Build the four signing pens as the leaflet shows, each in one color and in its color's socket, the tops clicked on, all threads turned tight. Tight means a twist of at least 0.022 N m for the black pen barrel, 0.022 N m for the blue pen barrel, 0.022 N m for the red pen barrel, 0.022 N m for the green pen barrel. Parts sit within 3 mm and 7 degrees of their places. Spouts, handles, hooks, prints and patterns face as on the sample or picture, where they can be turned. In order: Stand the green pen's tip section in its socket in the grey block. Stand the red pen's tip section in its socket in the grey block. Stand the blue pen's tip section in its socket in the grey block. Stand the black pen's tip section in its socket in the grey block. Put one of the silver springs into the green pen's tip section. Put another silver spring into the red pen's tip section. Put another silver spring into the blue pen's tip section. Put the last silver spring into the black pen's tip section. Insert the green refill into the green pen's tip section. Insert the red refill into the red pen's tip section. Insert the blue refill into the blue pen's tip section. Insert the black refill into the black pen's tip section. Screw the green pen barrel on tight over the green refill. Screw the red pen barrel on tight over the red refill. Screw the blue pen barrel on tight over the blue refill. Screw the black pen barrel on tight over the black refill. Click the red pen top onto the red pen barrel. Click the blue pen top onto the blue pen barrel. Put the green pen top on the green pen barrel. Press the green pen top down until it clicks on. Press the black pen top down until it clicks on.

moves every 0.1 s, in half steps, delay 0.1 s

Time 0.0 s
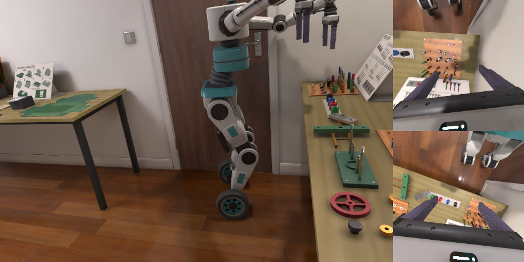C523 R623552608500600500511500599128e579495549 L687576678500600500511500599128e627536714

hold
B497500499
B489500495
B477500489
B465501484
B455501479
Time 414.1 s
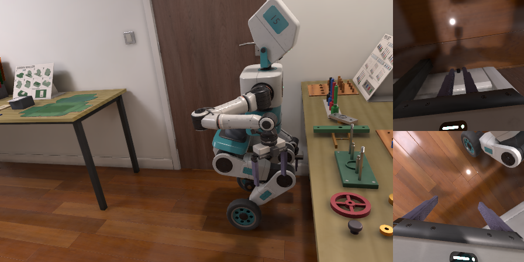C523 R556677510500600500592500539128e491613547 L647799712507597522405500530026e591681712

B475500500
B463500500
B452500500
B444500500
B440500500
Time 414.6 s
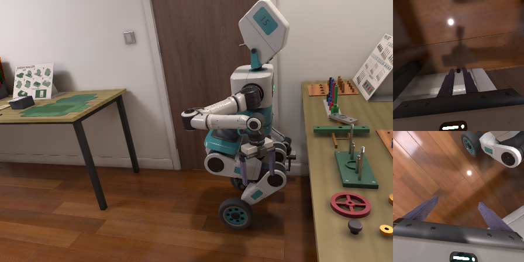C523 R539678515500600500592500539128e470613553 L630799718507597522405500530026e570681719

B438500500
B439500500
B443500500
B451500500
B460500500
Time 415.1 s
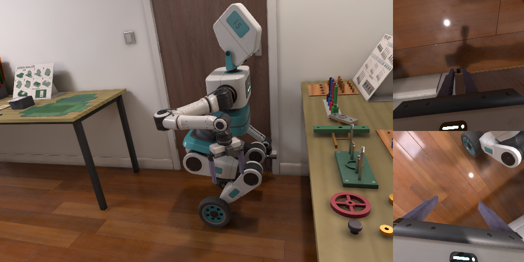C523 R507677525500600500592500539128e440613563 L598799727507597522405500530026e540681728

B471500500
B483500500
hold
B500500495
B501500488
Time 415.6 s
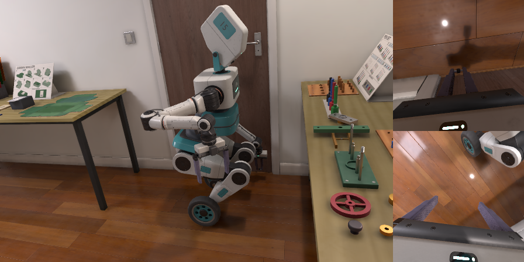C523 R497677528500600500592500539128e431613566 L588799730507597522405500530026e532681731

B500500481
B500500475
R498500500 B500500469
L500500498 B500500462
B499500456
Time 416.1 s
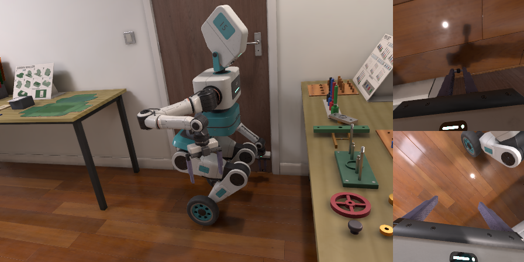C523 R487677529500600500595500531128e425613572 L594799724509597521407500537026e538681729

B499500451
B500500446
B500500440
R498500500 B500500435
B500500431
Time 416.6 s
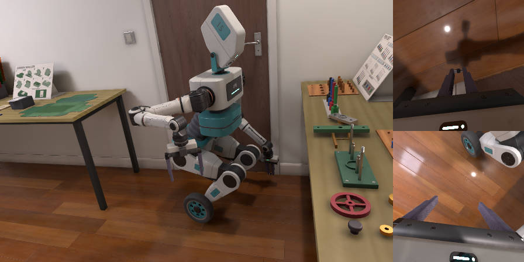C523 R463677536500600500599500512128e410613590 L605799706513597519416500555026e551681722

B500500428
B500500425
L502500498 B500500422
B500500420
L500500500 B500500418
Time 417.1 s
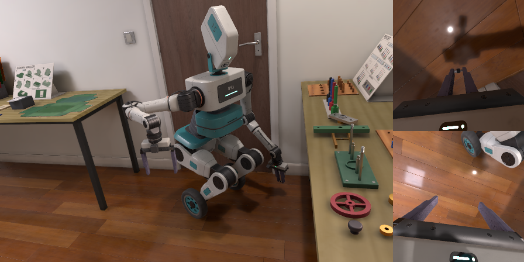C523 R428677557500600500598500481128e395613628 L617799674518597514437500578026e572681703

B500500417
B500500416
B500500416
B500500417
B500500419
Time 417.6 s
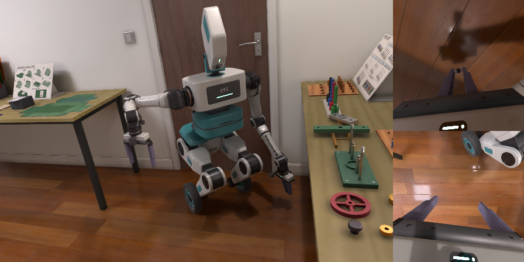C523 R404677584500600500589500454128e391613658 L618799643521597509462500592026e582681686

B500500420
B500500422
B500500425
B500500429
B500500432
